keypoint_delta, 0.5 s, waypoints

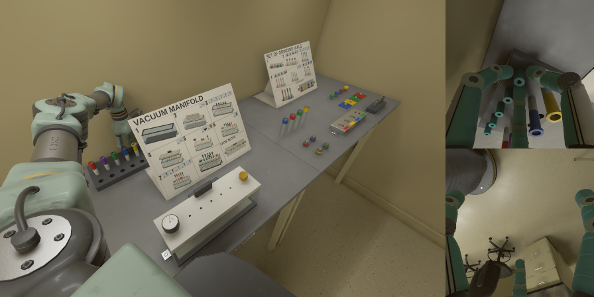R 529 170 -80, 0 100 0, 89 0 -45, 142, tips 0 -84 145, 73 42 146, -72 42 146. L -388 568 634, 0 100 0, 99 0 10, 21, tips 0 18 147, 16 -9 147, -16 -9 146. Base. Head 35 42. Camera 612, 0 68 74, 100 0 0

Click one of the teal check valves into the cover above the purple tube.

R501500501498500499498501499t500500500i500500500m500499500 L498499500483499497524500501t500493500i494504500m505504500 B500500500 E500500
